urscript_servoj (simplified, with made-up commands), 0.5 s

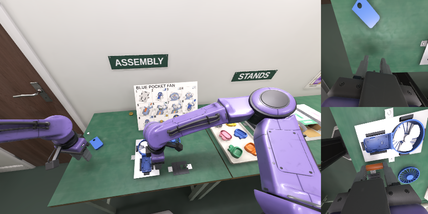R joints 117 26 67 122 -50 -82 24, 357 -34 77, 0 -1 -100, 100 -3 0, 49. L joints 164 21 -1 123 -16 -50 13, 416 301 103, 0 0 -100, -26 -97 0, 36. Torso joints 671. Base. Camera 134 -13 596, 76 -12 -64, -15 -99 0
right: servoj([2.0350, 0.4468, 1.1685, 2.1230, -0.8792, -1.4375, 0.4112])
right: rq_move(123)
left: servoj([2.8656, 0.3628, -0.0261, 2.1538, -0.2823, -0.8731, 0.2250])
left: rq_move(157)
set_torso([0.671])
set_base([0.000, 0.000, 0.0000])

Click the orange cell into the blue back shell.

right: servoj([1.9579, 0.2449, 1.1792, 1.9490, -0.9102, -1.3888, 0.4301])
right: rq_move(150)
left: servoj([2.8674, 0.3633, -0.0260, 2.1547, -0.2814, -0.8744, 0.2251])
set_base([0.000, 0.000, -0.0002])
